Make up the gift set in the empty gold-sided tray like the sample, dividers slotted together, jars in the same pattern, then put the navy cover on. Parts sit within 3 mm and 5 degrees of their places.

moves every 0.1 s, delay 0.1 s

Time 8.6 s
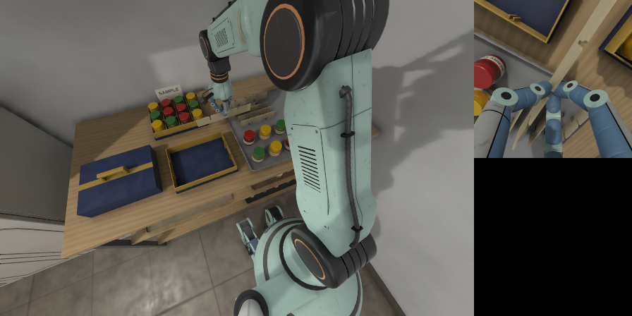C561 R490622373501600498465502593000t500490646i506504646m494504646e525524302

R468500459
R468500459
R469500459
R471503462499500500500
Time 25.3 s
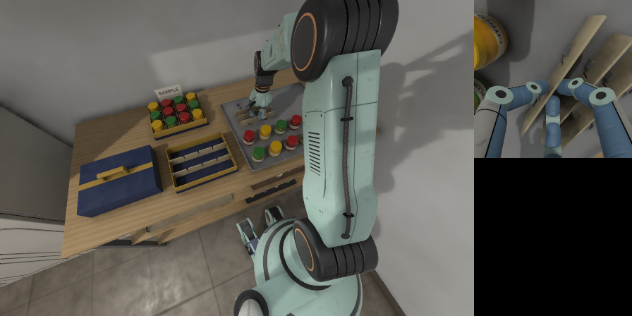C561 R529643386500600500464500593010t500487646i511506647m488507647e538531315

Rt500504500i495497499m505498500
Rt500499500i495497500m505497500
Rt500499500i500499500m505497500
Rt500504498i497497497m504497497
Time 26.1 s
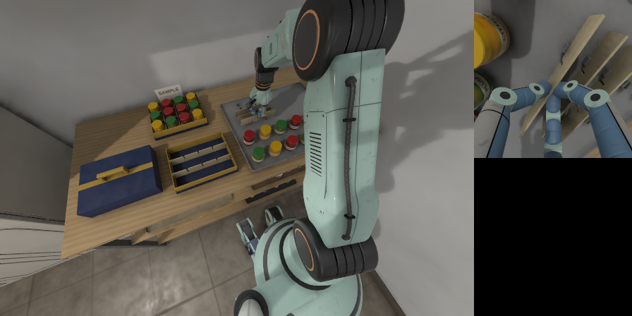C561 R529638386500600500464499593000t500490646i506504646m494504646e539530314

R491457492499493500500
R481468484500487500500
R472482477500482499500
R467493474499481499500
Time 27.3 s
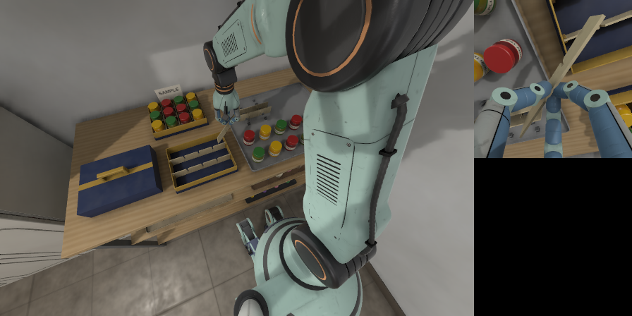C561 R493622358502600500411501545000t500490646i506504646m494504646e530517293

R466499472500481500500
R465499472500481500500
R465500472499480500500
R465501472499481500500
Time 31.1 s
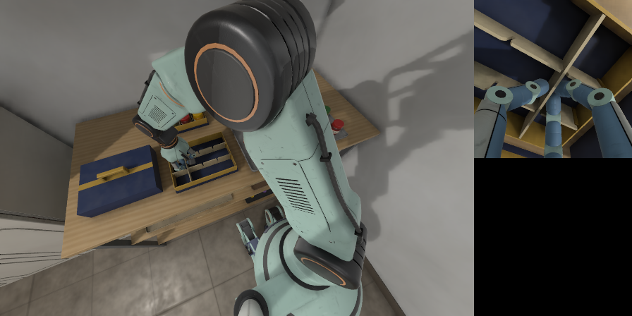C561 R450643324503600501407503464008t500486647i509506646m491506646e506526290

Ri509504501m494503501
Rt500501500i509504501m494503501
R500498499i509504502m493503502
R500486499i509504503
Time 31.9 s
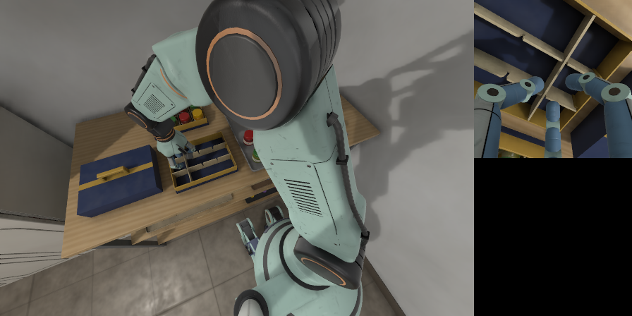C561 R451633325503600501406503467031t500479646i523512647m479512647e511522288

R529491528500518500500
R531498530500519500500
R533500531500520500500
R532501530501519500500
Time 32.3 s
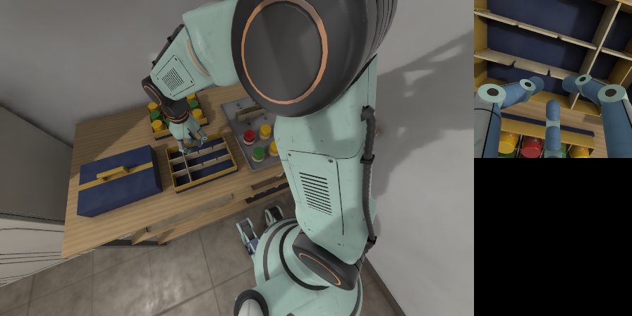C561 R463627336502600500400502493026t500479646i518511646m481511647e518519289

R532500531501519500500
R532500530500519500500
R531501530500519500500
R531501530501519500500
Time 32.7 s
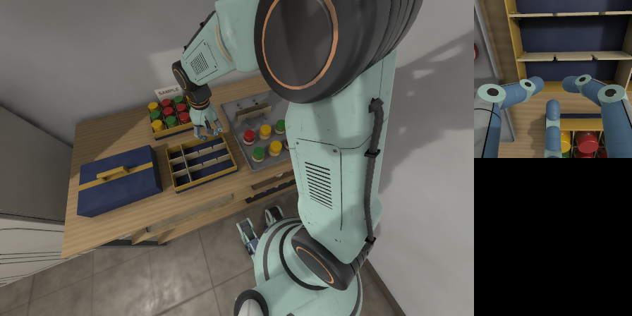C561 R477627349502600499402502522026t500479646i518510646m482511647e523519293

R531500530501519500500
R532500530501520500500
R532500530501520500500
R531500530501519500500
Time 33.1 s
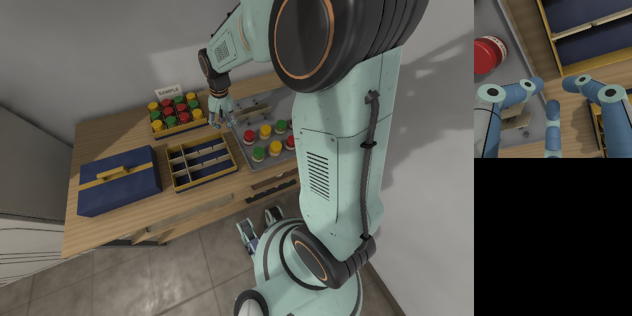C561 R489627361501600499411501546026t500479646i518510646m482511647e527520298

R532501531500519500500
R532500531500519500500
R532500530501519500500
R531500530501519500500
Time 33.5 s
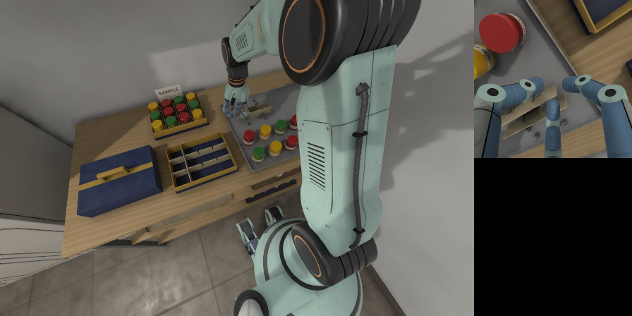C561 R505627375500600499431501572026t500479646i518510646m482511647e531524304

R531501530501519500500
R532504530501520500500
R529508528500518500500
R522515521500512500500
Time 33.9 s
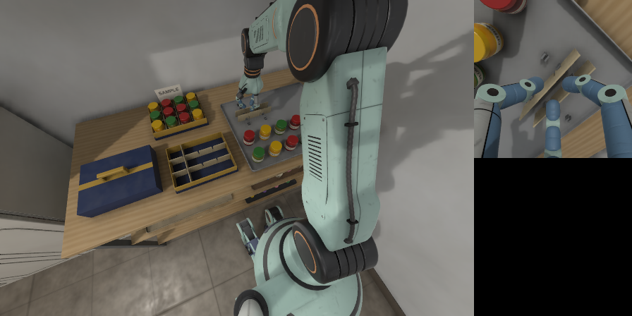C561 R519627388499600500454500589026t500479646i518510646m482511647e536528311

R512520512
R505514505
hold
hold
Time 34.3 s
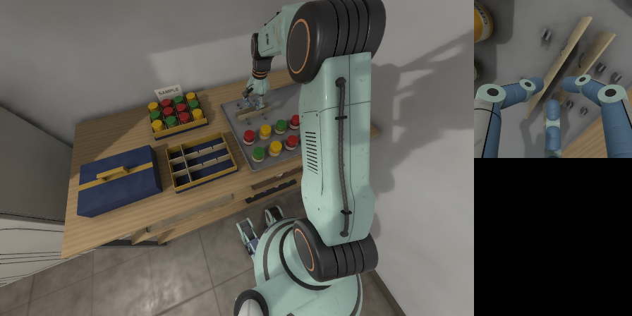C561 R526634394499600500464500593026t500479646i518510646m482511647e538534317

hold
R500512500t500504500i496498500m505497499
R500522500
R500521500t500504500i496498500
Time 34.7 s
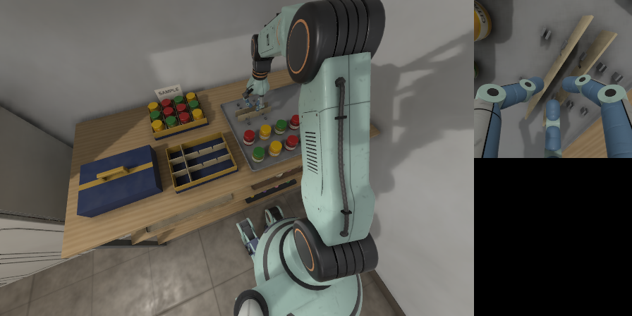C561 R526636395499600500464500593024t500480646i518510646m482510647e537534318

R500513500t500504500i496498500m504498500
R500506499t500504500i496498500m503498500
Rt500504500i496497500m504498500
R500500500t500504500i496497500m504498500
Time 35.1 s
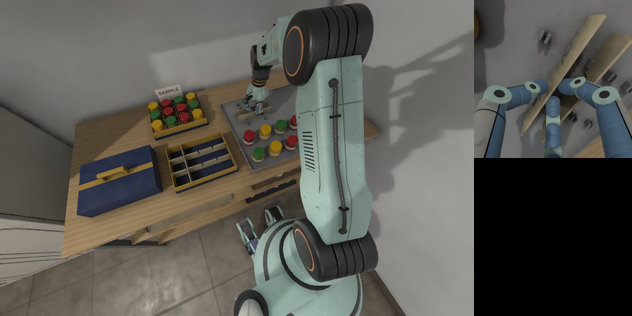C561 R526642394499600500464500593013t500485646i513508647m488507646e537537320

Rt500504500i496497500m504498500
Rt500504500i496497500m504498500
Rt500499500i495497500m504497500
Ri495497500m499500500
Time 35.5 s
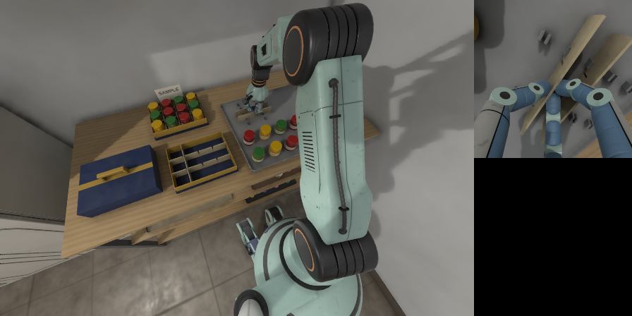C561 R526642394499600500464500593005t500489647i509505647m491506647e537537320

R500498500t500505498i495497497m504497497
R500486500t500511495i490494492m510494493
R499471500t500515493i485491488m516491490
R497461498500496499500t500514493m515491490
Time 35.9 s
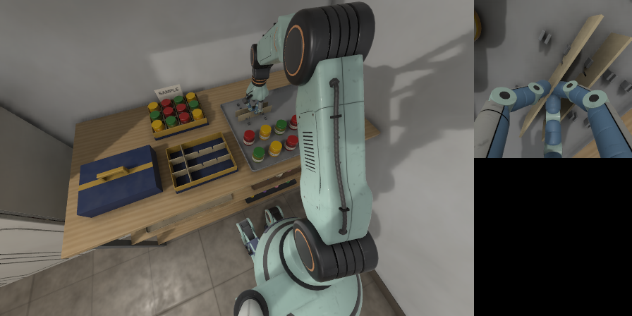C561 R526640394499600500464500593002t500489647i506504647m493505646e537536319

R494458494500491499500
R487468486500486500500
R479481478500483500500
R474491473499481499500
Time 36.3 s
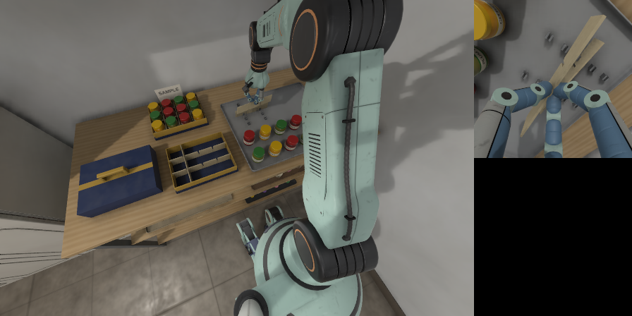C561 R523624391500600500453500588000t500491646i505504646m494505645e537529312

R473497471499481499500
R473500471499481500500
R474500471499481500500
R474499471499481500500
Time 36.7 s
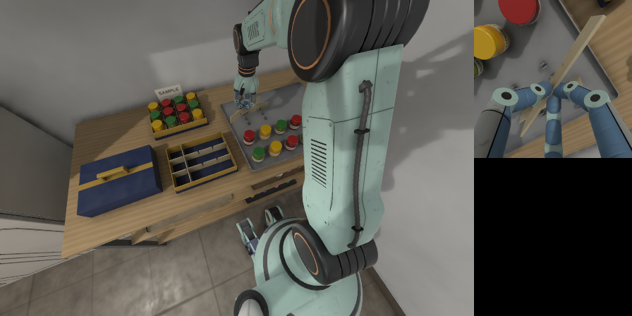C561 R511622379501600500430501571000t500491646i505504646m494505645e534523304

R473499471500481500500
R473500472500481499500
R473500471499481499500
R472500471499481500500
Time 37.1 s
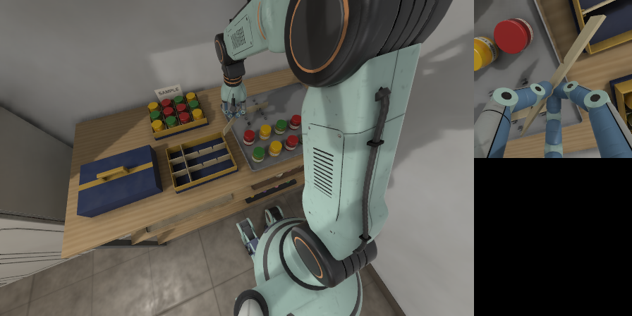C561 R500622367502600500413502549000t500491646i505504646m494505645e531519297

R473500471499481500500
R473500471499481500500
R473500471499481500500
R473499471500481500500
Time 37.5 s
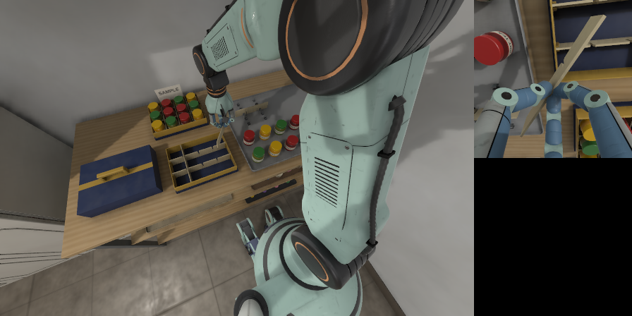C561 R488622354503600500402503522000t500491646i505504646m494505645e528517292

R473499471500481500500
R473500471499481500500
R473501471499481500500
R473504471499481500500
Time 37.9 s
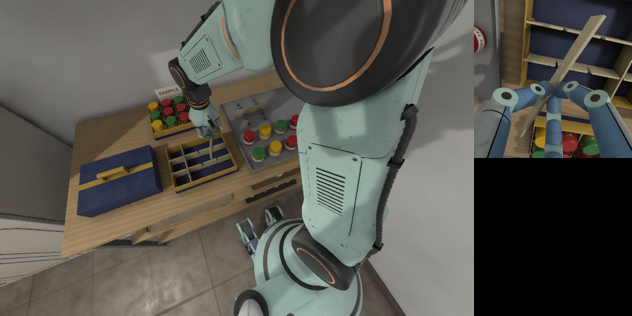C561 R477622343503600501400503497000t500491646i505504646m494505645e525516287

R475508473499482499500
R482516480500486499500
R489520488500491500500
R496514495499496501500
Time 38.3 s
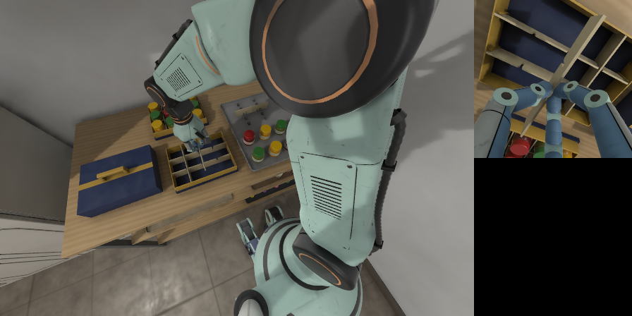C561 R465626331505600502405505468000t500491646i505504646m494505645e521517286

R499505499
hold
hold
R500503500499500499500
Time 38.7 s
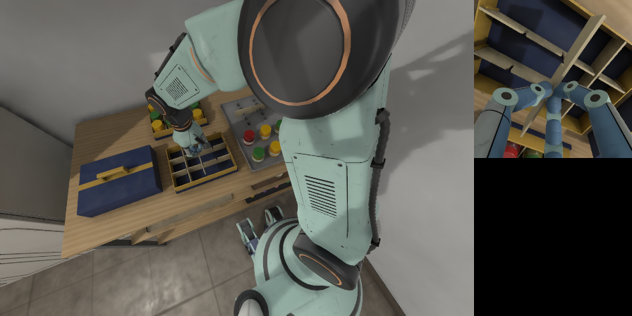C561 R464629330504600501407504464000t500491646i505504646m494505645e519518286

R500507499498500498500
R499508500
R499507501
R500506501
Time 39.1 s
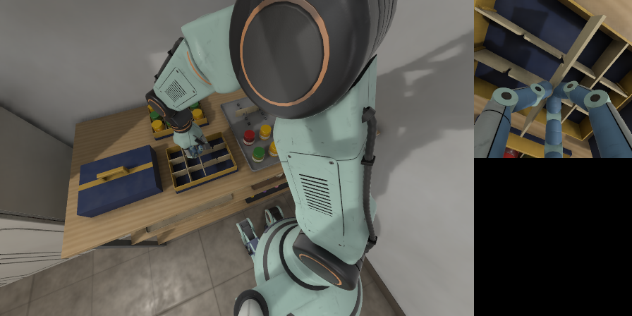C561 R464632330506600499407505464000t500491646i505504646m494505645e517519288

R500507501
R500510500501500501500
R501514499502500501500
R501516498502500501500
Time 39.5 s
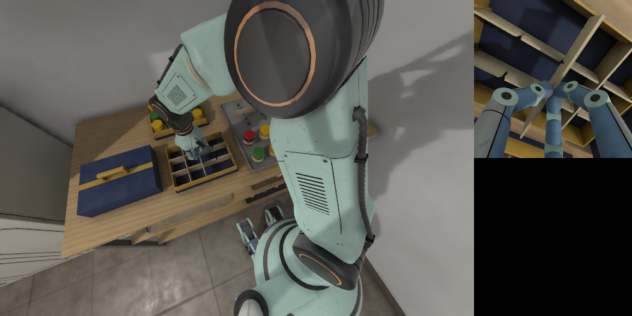C561 R464636330505600500407505464000t500491646i505504646m494505645e516520289

R500517498502500501500
R500513500
R500509500
R500505500
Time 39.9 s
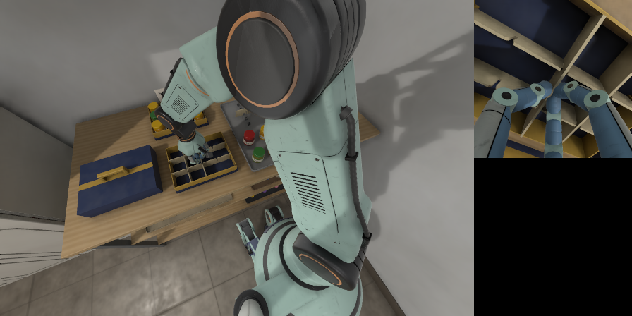C561 R464642329504600502407505465000t500491646i505504646m494505645e514522290

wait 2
Rt500507497i493495496m507495496
Rt500500499i499500500m501500500
Rt500498500i502501500m498501500
Rt500496500i504502500m496502500
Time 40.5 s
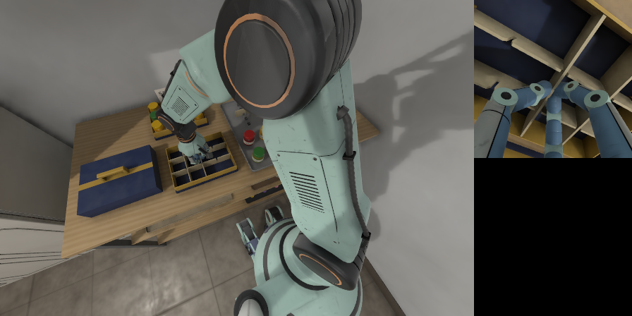C561 R464643329504600503407505465002t500489646i506505647m493505646e514522290

Rt500490500i510505500m491504500
Rt500489500i510505500m491504501
Rt500494500
Ri508503501m495502501
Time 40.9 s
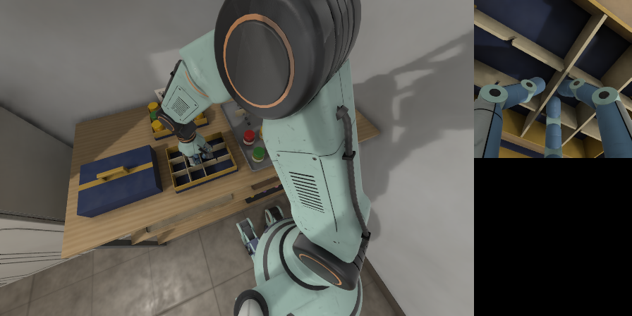C561 R464643329504600503407505465016t500481646i511508646m487508646e514522290

R500501500i508503502m495502501
Ri509502502m495502501
R500493500m494502501
R500479500i510503503m493502502
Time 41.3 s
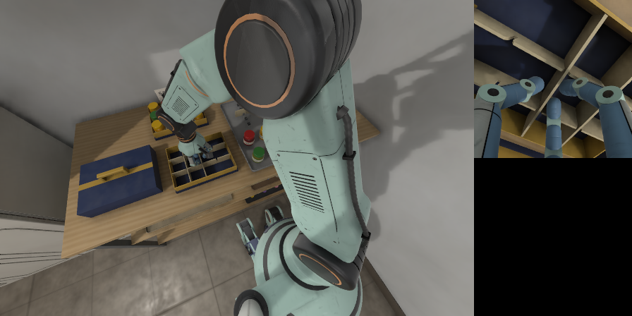C561 R464642330504600502407504465021t500479647i515510645m485510646e514522290

R503468503500503500500i505501502m497501501
R509464510500509500500i498500500m501500500
R515472519500514500500i496499499
R520485527500517500500
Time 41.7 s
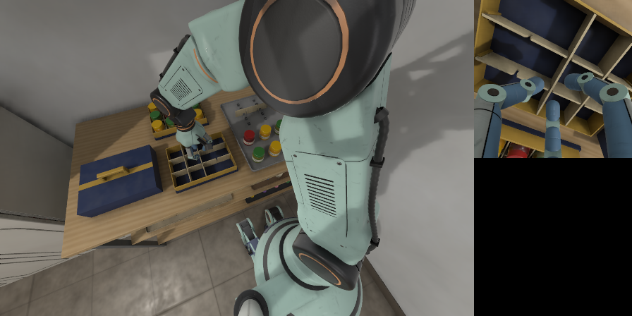C561 R467629332504600502404504473028t500479647i521511647m481511647e519518287

R523495530500519500500
R524499532500520500500
R525500532500519500500
R525500532501519500500
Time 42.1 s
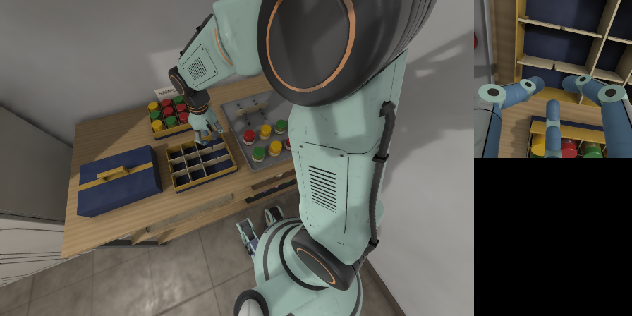C561 R477627345504600501400504501026t500479647i519511647m482511647e523518290

R524500531501519500500
R524500532501519501500
R525501532501519501500
R525501531501519500500
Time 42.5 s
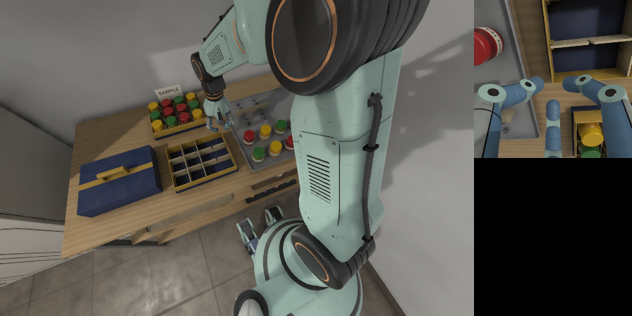C561 R488627359502600500404502529026t500479647i519511647m482511647e526520295

R525500531500519500500
R524500531500519500500
R524500532501519500500
R525501532501520500500
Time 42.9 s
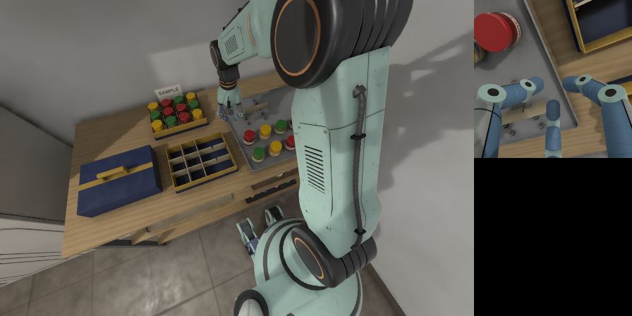C561 R497627371502600500414502552026t500479647i518511647m482511647e528523302

R525500532501520501500
R525500531501519501500
R525501531501519500500
R524501532500519500500
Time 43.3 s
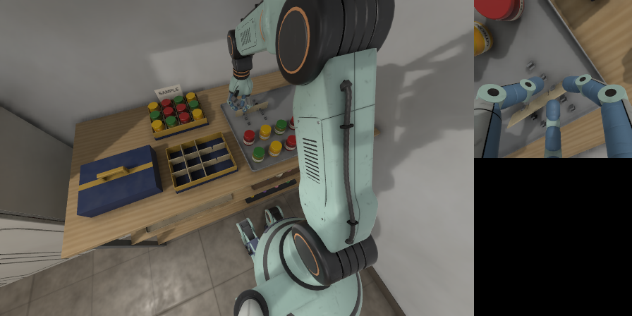C561 R510627386501600500436500577026t500479647i518511647m482511647e531528309

R523502531500519500500
R524505531501519500500
R520511525501515501500
R513519517501508501500
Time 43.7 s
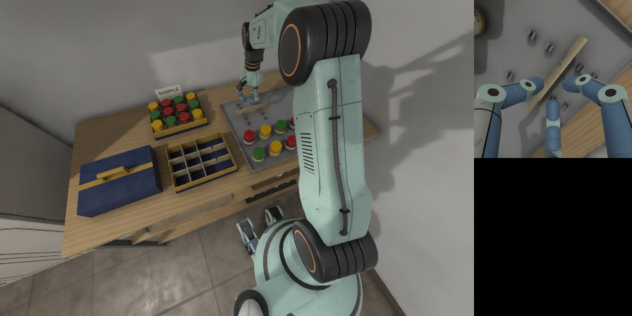C561 R519628398500600500457501591026t500479647i518511647m482511647e535535318

R508518509
R503509503
hold
hold
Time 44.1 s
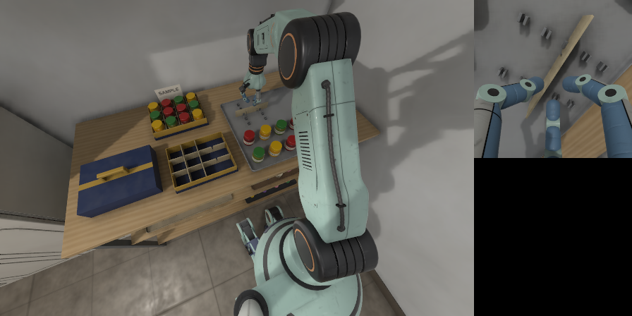C561 R523634402499600500464500593026t500479647i518511647m482511647e536540323

hold
R499512501t500505500i496498500m505497500
R499522501
R500521500t500505500i496498500
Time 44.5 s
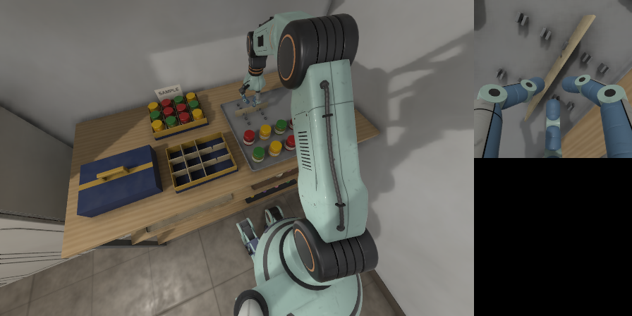C561 R523637403500600500464499593022t500482647i517510647m484510647e536541323

R500514499t500505500i496497500m505497500
Rt500505500i496497500m505497500
R500502500t500505500i496497500m505497500
Rt500505500i495497500m505497500
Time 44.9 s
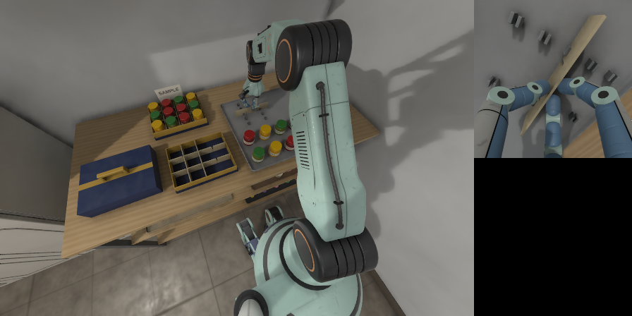C561 R523642403500600500464500593012t500487647i513507647m488507647e536543325

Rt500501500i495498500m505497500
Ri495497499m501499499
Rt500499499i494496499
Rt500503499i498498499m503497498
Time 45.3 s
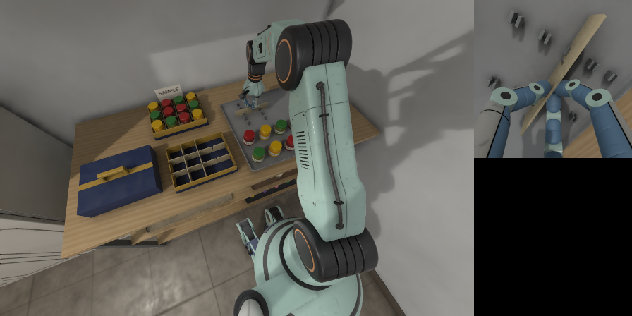C561 R523642403500600500464499593004t500488647i508505647m492505647e536543325

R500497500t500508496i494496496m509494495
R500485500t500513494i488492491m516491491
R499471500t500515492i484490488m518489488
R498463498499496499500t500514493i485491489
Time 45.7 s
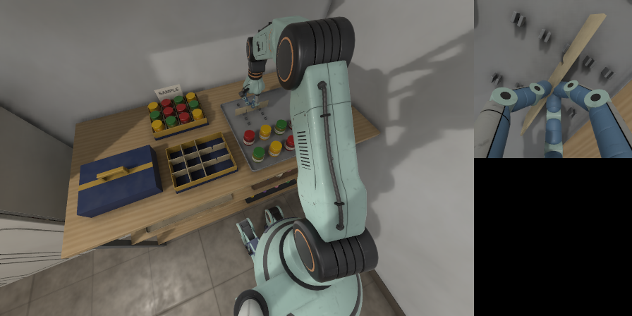C561 R523638402499600500464499593000t500490646i506504646m495504646e536542324

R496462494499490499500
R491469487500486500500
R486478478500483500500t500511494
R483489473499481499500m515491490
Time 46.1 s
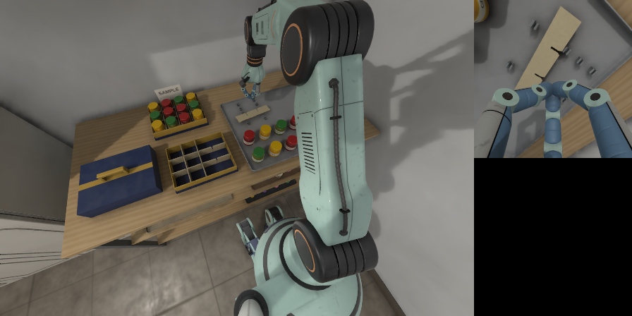C561 R520624398500600500450500586000t500492646i506502645m496503645e536535318

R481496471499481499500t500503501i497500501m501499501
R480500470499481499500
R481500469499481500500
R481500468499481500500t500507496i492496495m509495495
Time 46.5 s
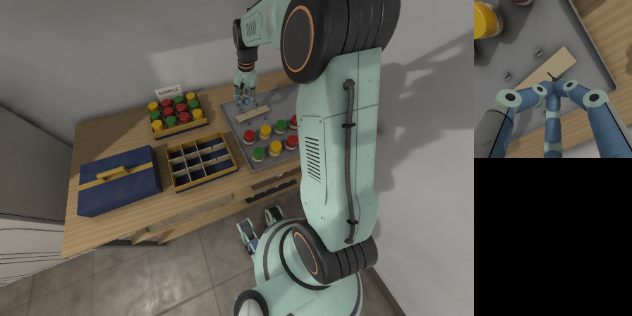C561 R512622386502600500427501569000t500492648i507504648m494504648e533528310

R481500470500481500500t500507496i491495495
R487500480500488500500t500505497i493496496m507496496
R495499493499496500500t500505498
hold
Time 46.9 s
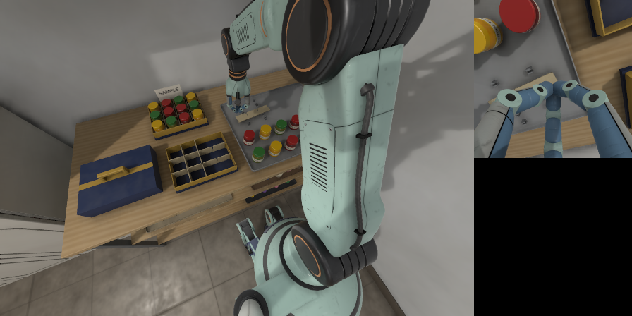C561 R505622376502600501414501552000t500493647i507503647m495504647e532522302

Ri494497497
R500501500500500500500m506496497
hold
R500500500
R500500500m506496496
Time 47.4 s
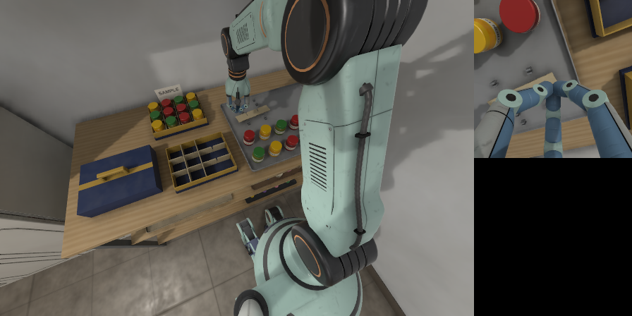C561 R505622376502600500414502551000t500492648i507503647m494504648e531523303

R504501506500505500500t500500499i499499498m501498498
R510504515500512500500t500484501i513508501m486507501
R514505522500516501500t500470500i524514500m473515500
R514505525501518501500t500469499i530517499m468518499
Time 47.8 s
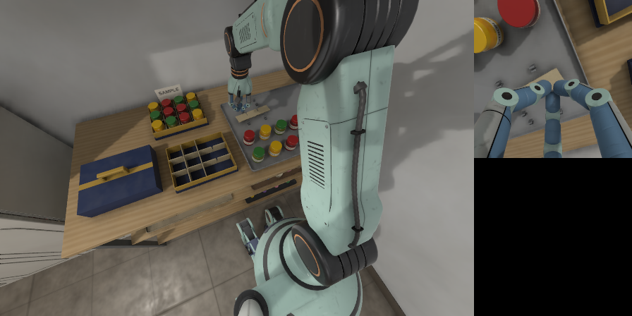C561 R507622379502600500419502558003t500489648i509504647m492504647e532524305

R514506524501519500500t500477498i523513499m477513499
R514508522500518500500
R512512520500518501500
R511517518501518501500t500499500i501501500
